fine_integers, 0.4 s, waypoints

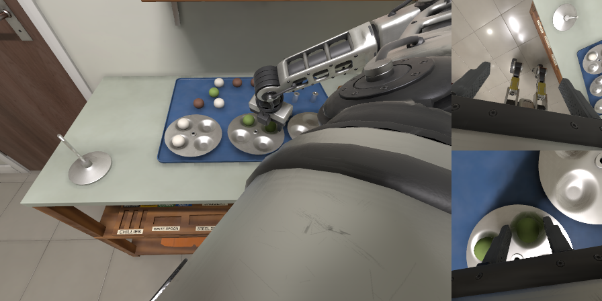R 260 -508 38, 1 -42 -91, -100 -3 0, 52. L 461 108 434, 0 0 -100, 0 -100 0, 110. Base. Head -51 52. Camera 87 -58 480, 39 -48 -79, -78 -63 0
25991,-50830,3753,20107,-19555,4411,5162,46109,10773,43368,31412,1,10,11000,0,0,0,-8902,9079

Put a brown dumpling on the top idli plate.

26262,-51128,4786,20115,-19555,4419,5203,46103,10772,43366,31414,0,10,11000,1,4,1,-8925,9064
